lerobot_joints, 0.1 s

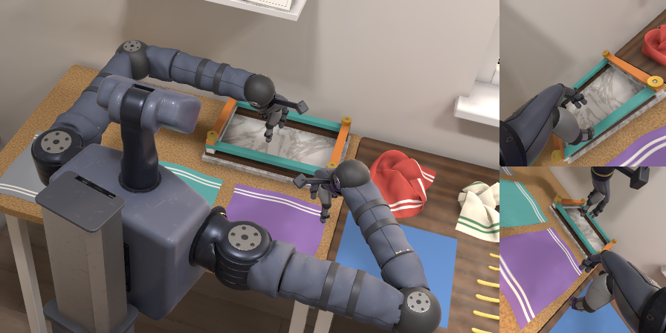R joints 91 82 -79 134 -91 62 -165, 406 -240 921, 0 0 -100, 78 63 0, 60, tips 15 9 124, 24 82 126, 6 86 125, -10 40 66, -21 39 60. L joints 98 13 -90 94 60 -91 89, 568 -20 925, 1 0 -100, -99 -15 -1, 49, tips 15 -15 124, 24 -79 126, 6 -79 125, -10 -40 66, -21 -39 60. Torso joints 564. Base. Camera -729 -630 2144, 65 33 -69, 52 -85 8
{"right_j1.pos": 90.6, "right_j2.pos": 82.4, "right_j3.pos": -78.9, "right_j4.pos": 134.5, "right_j5.pos": -90.9, "right_j6.pos": 62.3, "right_j7.pos": -164.5, "right_grip.pos": 62, "right_thumb_x.pos": 15.2, "right_thumb_y.pos": 9.1, "right_thumb_z.pos": 124.3, "right_index_x.pos": 23.8, "right_index_y.pos": 82.4, "right_index_z.pos": 125.6, "right_middle_x.pos": 5.8, "right_middle_y.pos": 85.5, "right_middle_z.pos": 125.4, "right_ring_x.pos": -10.1, "right_ring_y.pos": 39.9, "right_ring_z.pos": 65.8, "right_little_x.pos": -21.1, "right_little_y.pos": 38.6, "right_little_z.pos": 59.8, "left_j1.pos": 97.6, "left_j2.pos": 13.5, "left_j3.pos": -89.7, "left_j4.pos": 94.3, "left_j5.pos": 60.1, "left_j6.pos": -90.9, "left_j7.pos": 89.1, "left_grip.pos": 51, "left_thumb_x.pos": 14.7, "left_thumb_y.pos": -14.8, "left_thumb_z.pos": 124.1, "left_index_x.pos": 24.1, "left_index_y.pos": -79.0, "left_index_z.pos": 125.6, "left_middle_x.pos": 5.9, "left_middle_y.pos": -79.0, "left_middle_z.pos": 125.5, "left_ring_x.pos": -9.9, "left_ring_y.pos": -40.4, "left_ring_z.pos": 65.8, "left_little_x.pos": -21.0, "left_little_y.pos": -39.4, "left_little_z.pos": 59.6, "t1.pos": 564.2, "forward.pos": 0.0, "left.pos": 0.0, "turn_left.pos": 0.0}

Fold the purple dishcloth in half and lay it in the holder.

{"right_j1.pos": 89.6, "right_j2.pos": 82.0, "right_j3.pos": -79.8, "right_j4.pos": 135.5, "right_j5.pos": -94.7, "right_j6.pos": 61.7, "right_j7.pos": -160.1, "right_grip.pos": 55, "right_thumb_x.pos": 15.2, "right_thumb_y.pos": 14.1, "right_thumb_z.pos": 124.3, "right_index_x.pos": 23.8, "right_index_y.pos": 79.4, "right_index_z.pos": 125.6, "right_middle_x.pos": 5.8, "right_middle_y.pos": 79.8, "right_middle_z.pos": 125.3, "right_ring_x.pos": -9.5, "right_ring_y.pos": 40.0, "right_ring_z.pos": 65.8, "right_little_x.pos": -20.7, "right_little_y.pos": 38.6, "right_little_z.pos": 59.5, "left_j1.pos": 98.6, "left_j2.pos": 16.1, "left_j3.pos": -89.6, "left_j4.pos": 103.0, "left_j5.pos": 61.8, "left_j6.pos": -93.3, "left_j7.pos": 93.0, "left_grip.pos": 51, "left_thumb_x.pos": 14.9, "left_thumb_y.pos": -14.6, "left_thumb_z.pos": 124.2, "left_index_x.pos": 24.1, "left_index_y.pos": -79.1, "left_index_z.pos": 125.6, "left_middle_x.pos": 5.8, "left_middle_y.pos": -79.0, "left_middle_z.pos": 125.5, "left_ring_x.pos": -9.9, "left_ring_y.pos": -40.3, "left_ring_z.pos": 65.2, "left_little_x.pos": -20.7, "left_little_y.pos": -39.5, "left_little_z.pos": 59.8, "t1.pos": 564.9, "forward.pos": 0.0, "left.pos": 0.0, "turn_left.pos": 0.0}
